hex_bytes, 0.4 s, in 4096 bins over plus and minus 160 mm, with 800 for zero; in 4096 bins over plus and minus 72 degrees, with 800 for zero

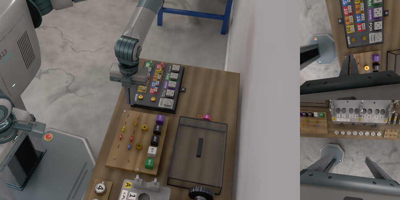R -301 769 414, 0 100 0, -32 0 -95, 128. L -70 1029 847, 0 100 0, 98 0 -21, 4. Camera 1085, 0 77 64, 100 0 0

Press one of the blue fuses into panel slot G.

8007FA7FE800800800000C5C88F7F0800800800FFF
